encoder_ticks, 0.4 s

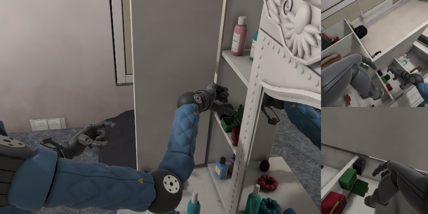R joints 54 39 -43 77 11 -41 -22, 727 -404 385, 63 -65 -42, 74 66 9, 43, tips 17 6 123, 27 87 125, 6 44 75, -13 40 66. L joints 13 9 -54 92 78 22 25, 453 -105 301, 31 -93 17, -94 -33 -11, 39, tips 17 -8 123, 27 -84 125, 6 -43 75, -13 -40 67. Torso joints 576. Camera -149 -696 948, 71 46 -54, 55 -84 1
2658,2497,1556,2923,2170,1586,1796,43,17,6,123,27,87,125,6,44,75,-13,40,66,2199,2148,1432,3093,2937,2298,2338,39,17,-8,123,27,-84,125,6,-43,75,-13,-40,67,576

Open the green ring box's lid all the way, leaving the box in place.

2618,2536,1574,3154,2203,1384,1886,42,17,6,124,27,86,125,6,44,75,-13,40,66,2201,2148,1431,3095,2947,2298,2329,39,17,-8,124,27,-84,125,6,-43,75,-13,-41,66,574
